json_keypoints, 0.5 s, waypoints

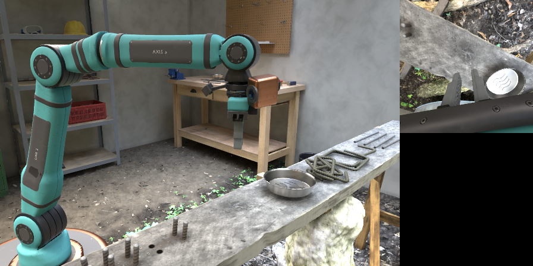R 761 -193 180, 0 0 -100, 12 99 0, 20. Camera 716 -947 419, -7 96 -27, 100 7 -1
{"arm": {"points": [760.8, -192.8, 300.3, 758.3, -213.1, 180.4, 763.0, -173.3, 180.2]}}

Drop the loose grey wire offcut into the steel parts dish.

{"arm": {"points": [790.8, -183.1, 172.0, 789.1, -201.6, 52.0, 793.1, -164.7, 52.0]}}
